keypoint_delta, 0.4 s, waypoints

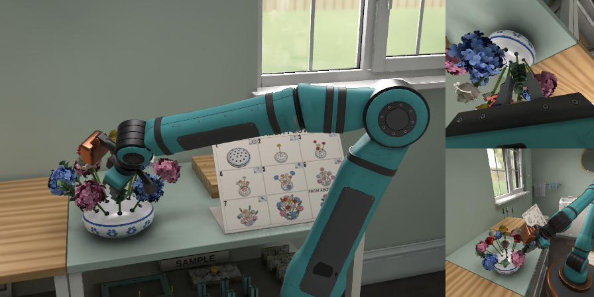R -275 477 1177, -34 73 60, -50 40 -77, 29. Base. Camera 1423, 0 30 95, 100 1 0

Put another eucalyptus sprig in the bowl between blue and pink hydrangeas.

R500501501507494511493505489 B500500500
